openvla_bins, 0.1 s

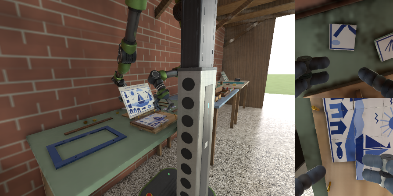R 107 88 889, 4 98 20, -76 -10 64, 49, tips 0 -33 130, 12 33 131, -12 32 131. L -193 40 1225, 4 98 21, 88 -13 47, 39, tips 0 29 130, 12 -27 131, -12 -27 131. Base. Camera 358, -3 -98 -21

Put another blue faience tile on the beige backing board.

131 128 134 128 122 127 97 128 128 128 128 128 128 128 128 128 128 125 124 130 145 133 96 128 128 128 128 128 128 128 128 128 128 128 128
